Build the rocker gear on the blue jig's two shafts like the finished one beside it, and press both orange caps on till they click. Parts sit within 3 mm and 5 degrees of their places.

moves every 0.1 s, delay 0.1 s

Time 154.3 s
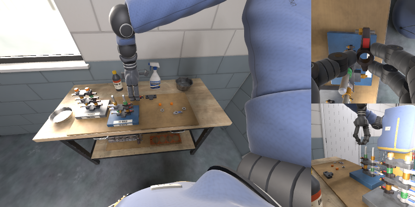C546 R464600367500600500509500400016t500480676i515519678m485518677e571483370 E485545

R452487503e459496501
R462493502
R474496501
R486497500
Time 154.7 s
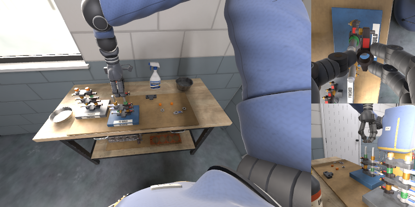C546 R446596368500600500509500400016t500480676i515519678m485518677e553480370 E485545

R495498499
R499499498
hold
hold
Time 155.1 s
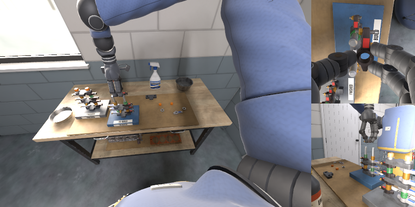C546 R444596369500600500509500400016t500480676i515519678m485518677e550480370 E485545

R501502505
R503506511500499500500
R504509512
R503510510500499500500
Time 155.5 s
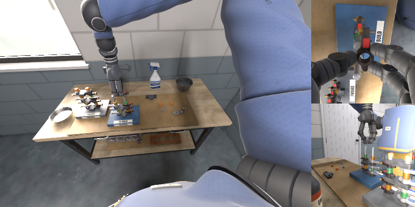C546 R445598372500600500510500401016t500480676i515519678m485518677e550482371 E485545

R502510505
R500510500
R499512498e496506503
R499515498
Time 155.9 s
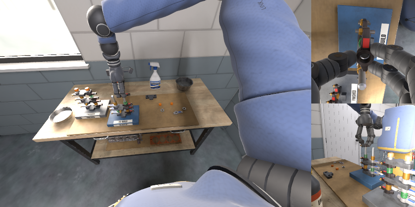C546 R445603374500600500511500401016t500480676i515519678m485518677e551485372 E485545

R499520498
R499523499
R499519499
R500513498t500507498i500493498m500495499
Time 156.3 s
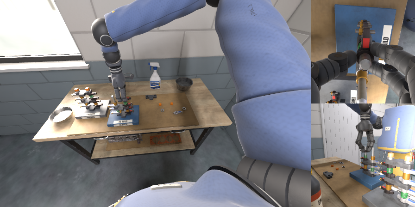C546 R445612374500600500511500401016t500480676i515519678m485518677e549489375 E485545

R500505498t500502499i500498499m500498499
Rt500499500i500501500m500501500
Rt500498500i500502500m500502500
Rt500497500i500503500m500504500
